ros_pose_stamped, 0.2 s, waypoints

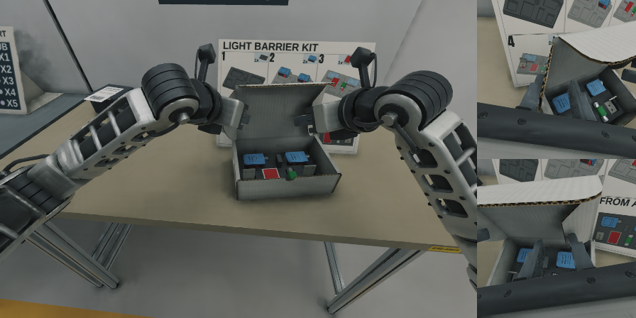R 541 -70 156, 71 42 -57, 51 -86 0, 38. L 524 90 157, 77 -28 -57, -34 -94 1, 39. Base. Head 10 42. Camera 123 14 394, 73 13 -67, 17 -98 0
right_pose: {position: {x: 0.5411, y: -0.0704, z: 0.1564}, orientation: {x: -0.854, y: -0.236, z: -0.447, w: 0.123}}
right_gripper: {position: 0.0379}
left_pose: {position: {x: 0.5240, y: 0.0902, z: 0.1575}, orientation: {x: 0.873, y: -0.150, z: 0.456, w: 0.081}}
left_gripper: {position: 0.0385}
base: {forward: 0.0000, left: 0.0000, turn_left: 0.000}
head: {pan: 0.174, tilt: 0.733}

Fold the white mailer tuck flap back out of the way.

right_pose: {position: {x: 0.5403, y: -0.0887, z: 0.1560}, orientation: {x: -0.841, y: -0.279, z: -0.440, w: 0.146}}
right_gripper: {position: 0.0352}
left_pose: {position: {x: 0.5208, y: 0.1082, z: 0.1564}, orientation: {x: 0.865, y: -0.195, z: 0.450, w: 0.102}}
left_gripper: {position: 0.0360}
base: {forward: 0.0000, left: 0.0001, turn_left: 0.000}
